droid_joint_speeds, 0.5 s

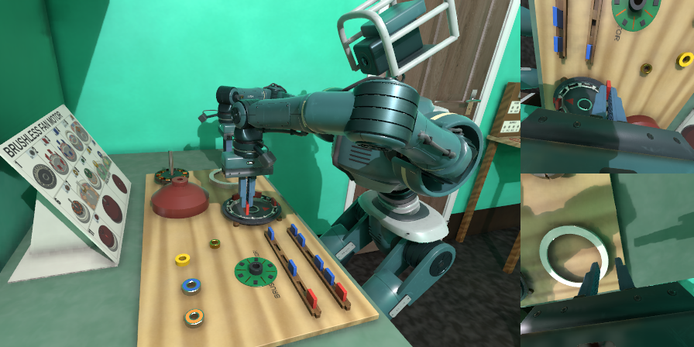R joints 98 74 -90 116 -85 96 -138, 387 -336 78, 0 1 -100, -1 -100 -1, 28. L joints 114 23 -108 101 -70 79 -18, 428 56 96, 0 1 -100, 100 0 0, 6. Torso joints 267. Base. Camera 611 671 431, -31 -87 -38, -95 31 5

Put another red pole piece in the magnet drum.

[0.00, 0.00, 0.00, 0.00, 0.00, 0.00, 0.00, 0.74, -0.15, -0.51, 0.02, -0.50, 0.00, -0.02, 0.03, 1.00, 0.001, 0.000, 0.000, 0.000]
